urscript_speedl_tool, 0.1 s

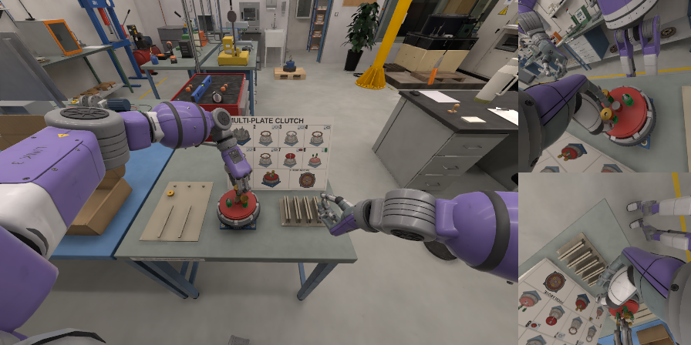R 186 416 292, -38 32 87, -3 93 -36, 14, tips 14 23 124, 24 50 125, 7 52 125, -10 43 56. L -73 454 389, -1 100 0, -64 0 77, 27, tips 15 -25 124, 24 -67 125, 6 -66 125, -10 -43 56. Base. Head 14 45. Camera 1437, 0 70 71, 100 0 0

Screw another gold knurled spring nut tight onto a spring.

speedl(in_tool([0.000, 0.000, 0.000, 0.00, 0.00, 0.00]), a=5) # right
rq_move(219) # right
set_thumb([0.000, 0.000, 0.000]) # right
set_index([0.000, 0.000, 0.000]) # right
set_middle([0.000, 0.000, 0.000]) # right
set_ring([0.000, 0.000, 0.000]) # right
speedl(in_tool([-0.003, 0.002, 0.002, -0.01, 0.02, -2.08]), a=5) # left
rq_move(183) # left
set_thumb([0.000, 0.000, 0.000]) # left
set_index([0.000, 0.000, 0.000]) # left
set_middle([0.000, 0.000, 0.000]) # left
set_ring([0.000, 0.005, 0.025]) # left
set_base([0.000, 0.000, 0.00])
set_head([0.00, 0.00])
